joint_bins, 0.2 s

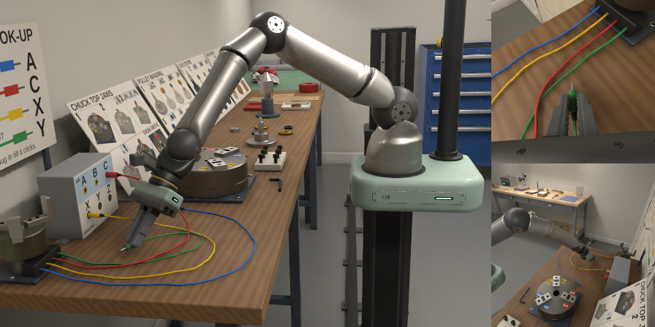R joints 78 52 34 92 -62 6 28, 498 -545 32, 57 -36 -74, -53 -85 1, 10. Torso joints 507. Camera 1409 -103 484, -93 -20 -29, -20 98 -5

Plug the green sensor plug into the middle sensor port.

111 109 104 133 142 126 149 1 128
